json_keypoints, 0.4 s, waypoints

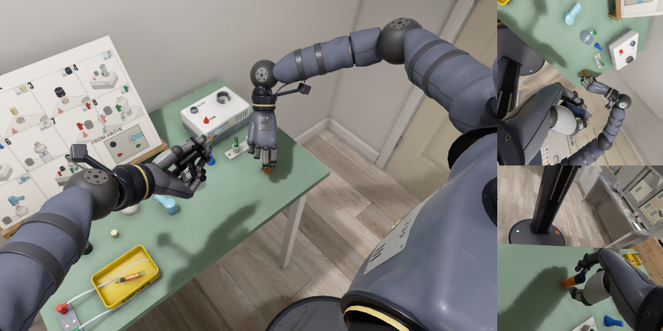R 486 -180 66, 0 0 -100, -67 74 0, 32, tips 15 23 124, 24 71 125, 6 70 125, -10 40 66, -21 39 60. L 479 40 304, -2 -99 12, 3 12 99, 12, tips 15 -32 125, 23 -60 125, 6 -58 125, -10 -43 56, -22 -42 51. Base. Camera 139 287 786, 40 -45 -80, -74 -67 1
{"right": {"points": [485.7, -179.7, 185.5, 503.7, -199.1, 65.6, 468.6, -160.3, 65.4], "thumb": [15.1, 23.3, 124.2], "index": [23.8, 71.0, 125.4], "middle": [6.1, 70.2, 125.1], "ring": [-9.6, 40.2, 66.2], "little": [-21.3, 38.7, 60.0]}, "left": {"points": [481.6, 159.5, 289.5, 479.9, 42.4, 320.1, 479.0, 38.5, 288.3], "thumb": [15.0, -32.1, 124.5], "index": [23.3, -59.8, 125.3], "middle": [6.2, -58.3, 124.8], "ring": [-10.4, -43.4, 55.6], "little": [-22.0, -41.7, 51.0]}, "base": [0.0, 0.0, 0.000]}

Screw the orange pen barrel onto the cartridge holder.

{"right": {"points": [485.3, -179.8, 186.1, 498.3, -193.8, 66.2, 473.3, -165.9, 66.1], "thumb": [15.3, 30.4, 124.2], "index": [23.8, 62.2, 125.4], "middle": [6.1, 61.8, 125.1], "ring": [-9.6, 40.3, 66.3], "little": [-20.6, 38.8, 59.3]}, "left": {"points": [481.5, 159.5, 289.6, 479.6, 41.6, 314.2, 479.1, 39.1, 294.3], "thumb": [16.4, -47.2, 120.2], "index": [21.8, -52.0, 122.4], "middle": [5.7, -50.4, 120.8], "ring": [-10.6, -43.7, 55.3], "little": [-21.5, -41.5, 51.2]}}
